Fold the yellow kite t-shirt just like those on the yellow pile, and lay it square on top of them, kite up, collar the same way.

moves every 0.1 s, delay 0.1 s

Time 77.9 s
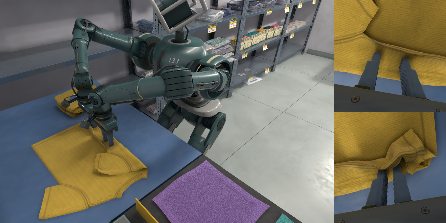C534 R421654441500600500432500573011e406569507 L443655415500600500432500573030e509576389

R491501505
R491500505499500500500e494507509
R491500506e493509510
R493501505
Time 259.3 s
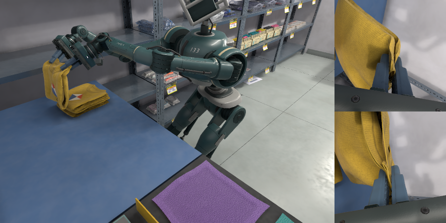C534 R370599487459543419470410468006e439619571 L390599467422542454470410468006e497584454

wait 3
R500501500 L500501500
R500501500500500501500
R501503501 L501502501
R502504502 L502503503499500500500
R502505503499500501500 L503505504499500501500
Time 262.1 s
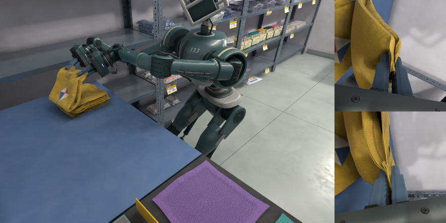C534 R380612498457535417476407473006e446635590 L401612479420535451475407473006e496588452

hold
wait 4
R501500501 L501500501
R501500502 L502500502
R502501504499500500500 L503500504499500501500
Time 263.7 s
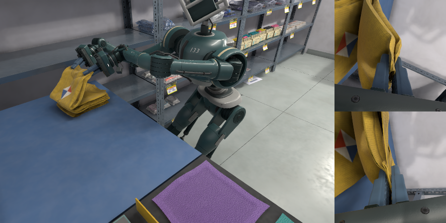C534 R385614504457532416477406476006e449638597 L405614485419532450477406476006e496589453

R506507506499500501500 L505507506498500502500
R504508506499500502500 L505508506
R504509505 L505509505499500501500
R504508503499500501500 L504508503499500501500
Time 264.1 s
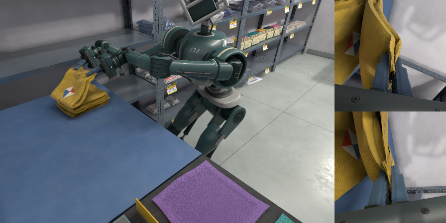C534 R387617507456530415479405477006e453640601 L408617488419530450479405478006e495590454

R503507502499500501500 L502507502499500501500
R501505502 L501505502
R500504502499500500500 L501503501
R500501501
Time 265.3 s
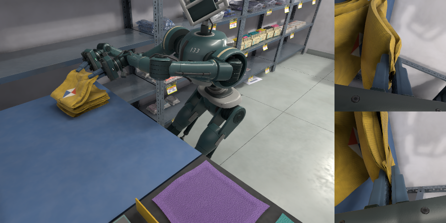C534 R388620508455528415480404479006e455642604 L409620489418528450480404479006e495592454

R502503502 L502503502
R503505503499500501500 L503505503
R503505503 L503506503499500501500e499501503
R504507503499500501500 L503507503e499499504
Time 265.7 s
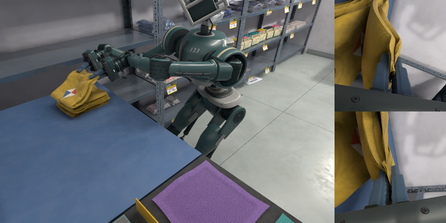C534 R389621509455527415481404479006e456643605 L409621489418527449481404480006e495593455

R504508504499500502500 L504508504499499502500e499503504
R504510504499500502500 L504509504498499502500e499505504
R504509504498500501500 L504510504
R504509504498500501500 L503509504498500501500
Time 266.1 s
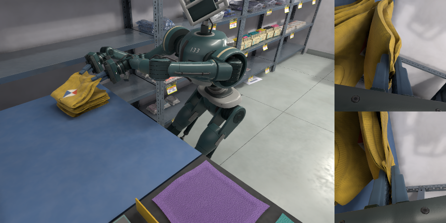C534 R391624510455525415483403481006e459645608 L411625491418524448483403481006e494594457

R503510504498500502500 L503510504498500502500
R503510504498500502500 L503510504498500502500
R503510504498500502500 L503510503498500502500
R503510503498501502500 L503510503498500502500
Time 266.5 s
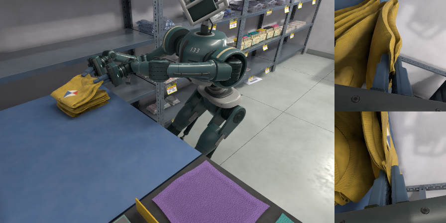C534 R392629512454522414485403484006e463647610 L412629493417521448485402484006e494596458

R503510503498501502500 L503510503498500502500
R502510502498500502500 L503510502498500502500
R502509502498500502500 L502509502498500502500
R501509501498500502500 L501508501498500502500
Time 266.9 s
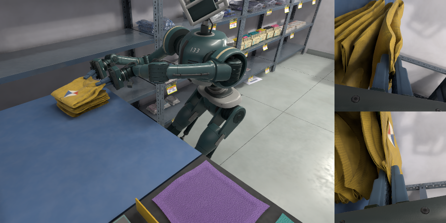C534 R393633513453518414488402487006e467649612 L413633494417517447488402487006e493599460

R502508501498500502500 L501508501498500502500
R501506501 L501507501
R501505501499500501500 L501505501499500501500
R500503500e503504498 L500503500
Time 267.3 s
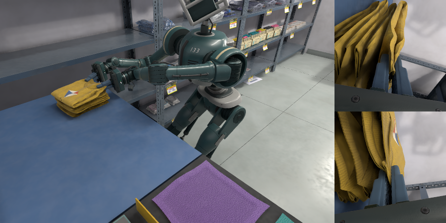C534 R394636514453515413490401489006e469651613 L414636494417514447490401489006e493602461

R500502500 L500502500
hold
R500501500
hold
hold
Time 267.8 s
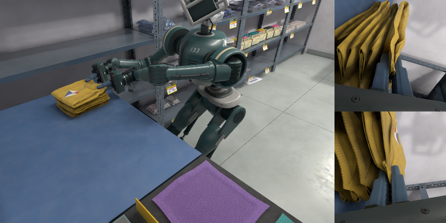C534 R394637514453514413491401489006e470652613 L414637494416513447491401490006e493602462

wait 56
R501499500 L501498501
R501497501499499500506 L501496501500501500510
R501495501 L501494501500501500505
R501496501500500500513 L501494501500500500511
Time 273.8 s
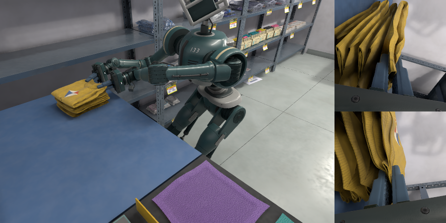C534 R394636514453513413491401490011e470652613 L414636495416513447491401490012e493602461

R501494501 L502495501
R501496501500500500510 L501496501500500500517
R501496501500500500500 L500497501
R501498501 L501497501
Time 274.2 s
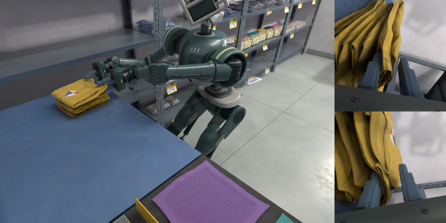C534 R394634514453513413491401490030e469651613 L415634495416513447491401490030e493600461

R502498504 L503498502
R503499507 L506499503
R504500509 L509500505e500495502
R506500510 L510500507e500495503
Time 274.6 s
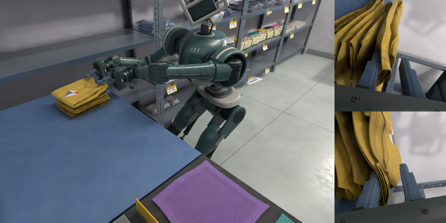C534 R395633516453513413491401490030e470650615 L416633496416513447491401490030e493600461

R507500512 L511500508
R507500514 L513500508
R507500514 L513500508
R507500513 L513500508
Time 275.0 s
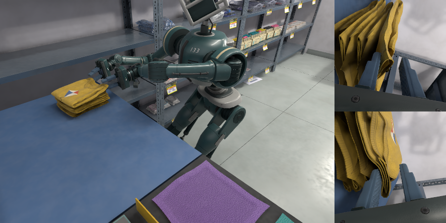C534 R398633521453513413491401490030e473649620 L421633499416513447491401490030e493599462

R507500513 L513500508
R507500514 L513500508
R507500514 L513500508
R507500512 L512500507
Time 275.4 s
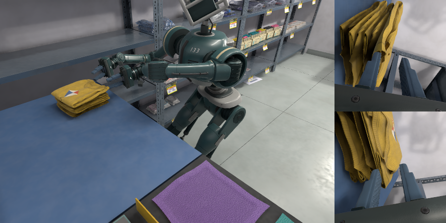C534 R401633526453513413491401490030e478647625 L426633502416513447491401490030e493599464

R506500511 L511500506
R506499510 L510499506
R505499509 L508499505
R504499507 L507499504
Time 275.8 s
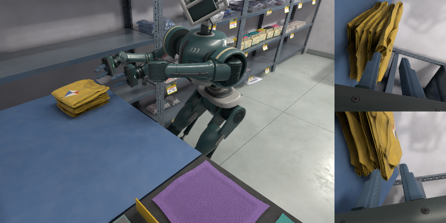C534 R404633531453513413491401490030e482646629 L431633505416513447491401490030e492600465

R502500504
hold
hold
hold
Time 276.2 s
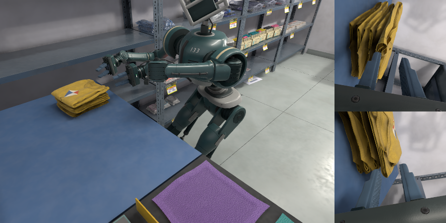C534 R405633533453513413491401490030e484646630 L433633506416513447491401490030e492600466

R502496499500500500504 L502496499500500500504
R504491498500500500514 L505491498500500500514
R507484496 L508484495
R510479495500500500512 L511479494500500500513e502484491
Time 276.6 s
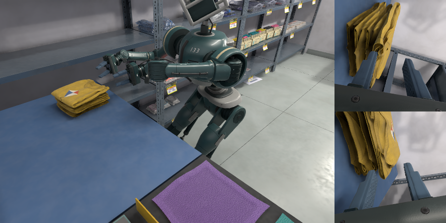C534 R406631532453514413491401490044e483645631 L434630506416513447490401490044e493599465

R512475495 L513476493
R512475495499500500513 L514475492500500500513e504478489
R512475494 L513475492e506470492
R512474494500500500513 L514474492500499500513e507466496
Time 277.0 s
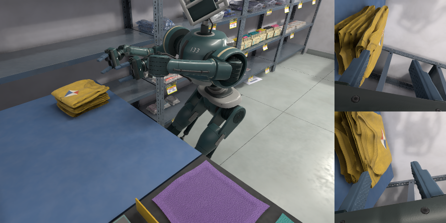C534 R411621530453513413491401490066e482640633 L440620503416514448490401490065e494592460

R512473494 L514474493e509465496
R512474494500500500512 L513475493500500500512e510468495
R512475494 L513476493e511471494
R511476494500500500505 L513476493500500500506e511475494
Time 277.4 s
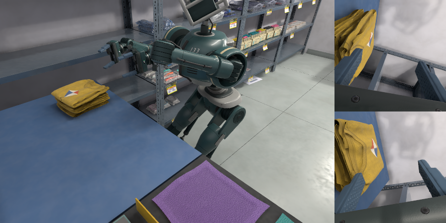C534 R416610528453513413491401490086e478636633 L445610500416513447490401490086e497578459

R508482496 L510482495e509482495
R505489497 L506488496e506489497
R501495499 Le503494499
hold
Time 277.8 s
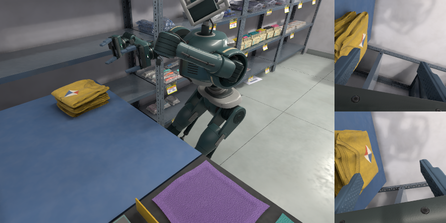C534 R420603526453513413490401490090e475632633 L450602498416513448491401490090e501569456

hold
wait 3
L496503501
L495503501
L495503501
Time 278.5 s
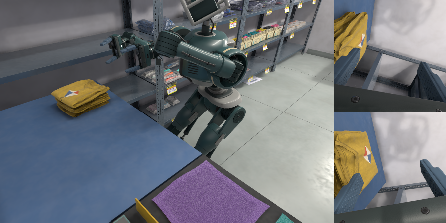C534 R420603526453513413490401490090e475632633 L450602498416513447491401490090e501569456

hold
hold
hold
B498503500
B495509500
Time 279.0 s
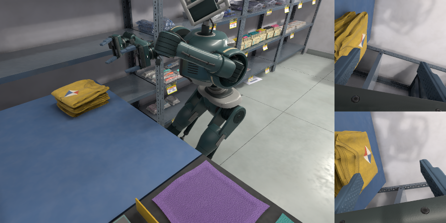C534 R420603526453513413490401490090e475632633 L449603498416513447491401490090e501569457

R499501500 B492518500
B489526500
B486531499
B485532499
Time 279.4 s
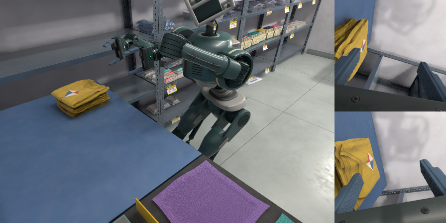C534 R426603521453513413491401490090e480632629 L456603492416514447490401490090e507569452

B487530500
B489525500
B492518500
B496509500
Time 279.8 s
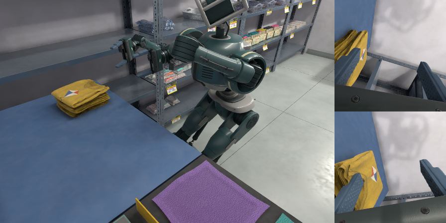C534 R437603513453514413491401490090e491632621 L466603485416514447490401490090e518569444

hold
hold
hold
hold
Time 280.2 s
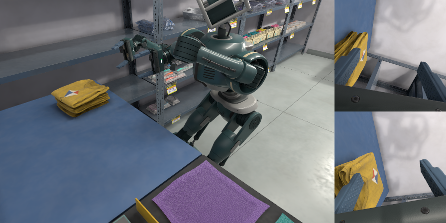C534 R438603512453513413491401490090e493632619 L467603484416514447490401490090e520569442

hold
hold
hold
hold
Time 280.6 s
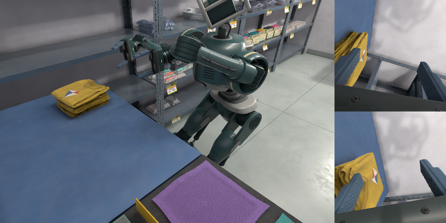C534 R438603512453513413491401490090e493632619 L467603484416514447490401490090e520569443

hold
hold
hold
hold
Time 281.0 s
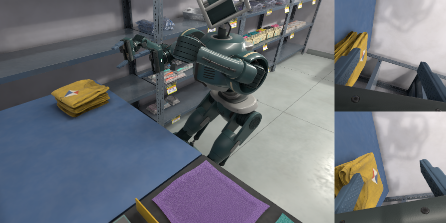C534 R438603512453513413491401490090e493632619 L467603484416514447490401490090e520569443

done
